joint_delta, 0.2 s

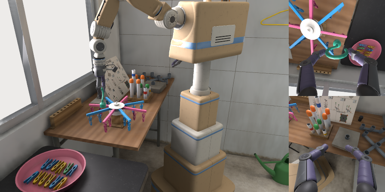R joints 29 44 -61 124 -30 -38 151, 355 -75 231, 46 61 -64, 80 -60 0, 46, tips 0 -32 146, 0 31 147. L joints 3 123 -74 109 -17 15 58, 88 634 247, 0 0 -100, -81 59 0, 57, tips 0 37 145, 0 -37 146. Torso joints 679. Base. Camera -881 1020 648, 77 -51 -38, -56 -83 -1

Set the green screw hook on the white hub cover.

R500501500500500501500501t500500500i500501499 L509506556565448453636485t500462486i500553474 B500500500
